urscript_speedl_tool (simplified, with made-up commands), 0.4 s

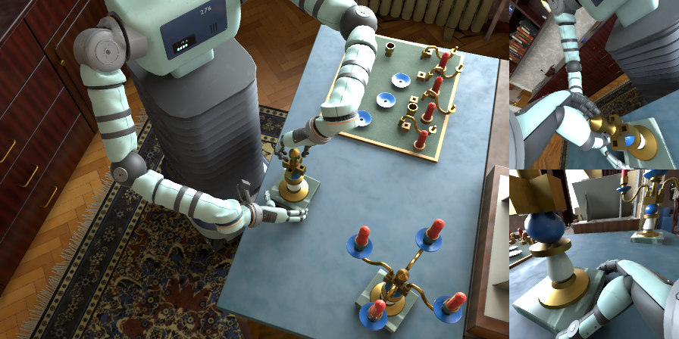R 14 1245 599, 36 64 68, 88 1 -47, 81, tips 22 -24 96, 20 97 99, 7 97 102. L 35 1045 639, 0 100 0, 100 0 1, 34, tips 13 -16 105, 20 -63 105, 5 -62 105. Base. Camera 1258, -5 87 50, 100 6 0

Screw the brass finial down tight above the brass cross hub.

right: speedl(in_tool([0.001, 0.000, 0.001, 0.00, 0.00, 0.00]), a=5)
right: rq_move(0)
right: set_thumb([0.000, 0.000, 0.000])
right: set_index([0.000, 0.000, 0.000])
right: set_middle([0.000, 0.000, 0.000])
left: speedl(in_tool([0.002, 0.001, 0.001, -0.01, 0.01, -1.96]), a=5)
left: rq_move(149)
left: set_thumb([0.000, 0.000, 0.000])
left: set_index([0.000, 0.000, 0.000])
left: set_middle([0.000, 0.000, 0.000])
set_base([0.000, 0.000, 0.000])
